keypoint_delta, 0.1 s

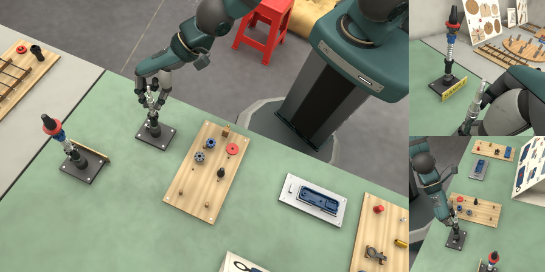R -80 571 375, -7 89 -45, -99 1 16, 3, tips 15 35 124, 15 61 125, 7 45 63. Camera 718, 6 89 46, 100 -7 0

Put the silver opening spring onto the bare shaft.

R500507501495501500504501498t501510497i502491497m500500500
